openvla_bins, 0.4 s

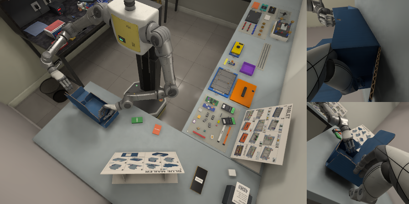R -668 -120 1193, 25 75 61, 70 30 -65, 35, tips 14 25 134, 24 77 135, 6 76 135, -11 77 131. L -380 120 1143, -52 85 12, 84 53 -12, 0, tips 17 -42 134, 24 -54 135, 5 -57 135, -12 -60 131. Base. Camera 1092, 0 -49 -87

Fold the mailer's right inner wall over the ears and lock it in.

137 145 145 125 128 128 86 128 128 128 128 128 128 128 128 128 128 128 128 127 128 127 126 126 128 0 128 128 128 128 128 128 128 128 128 128 128 128 128 128 128
